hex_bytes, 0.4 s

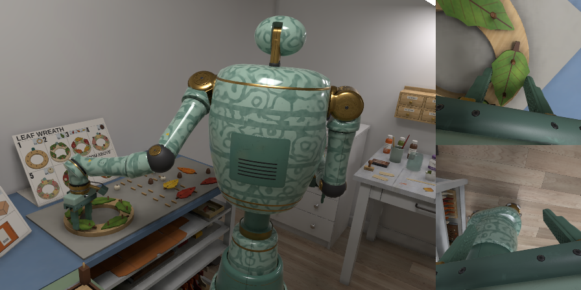R 467 741 1420, 0 100 0, 97 0 -25, 110. L -438 683 1045, 0 100 -1, -33 -1 -94, 54. Base. Camera 1530, 2 33 94, 100 -6 0

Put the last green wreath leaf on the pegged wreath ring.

80080080080080080000080380383A8008008009A1800800800
